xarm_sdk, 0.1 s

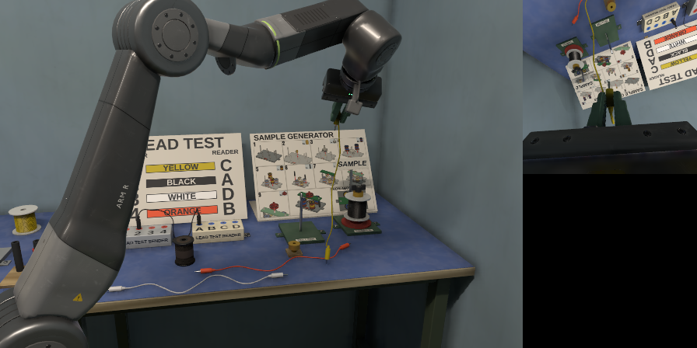R 722 -60 397, 48 54 -69, -62 77 17, 11. Base. Camera -83 -516 535, 73 62 -29, 65 -76 0
arm.set_servo_cartesian([721.6, -59.8, 397.2, 166.2, 44.8, -150.7])
arm.set_gripper_position(83)
base.move(0.0, 0.0, 0.0)

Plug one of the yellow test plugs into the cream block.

arm.set_servo_cartesian([723.4, -62.5, 444.9, 171.7, 51.3, -141.9])
arm.set_gripper_position(1)
base.move(0.1, -0.2, 0.0)
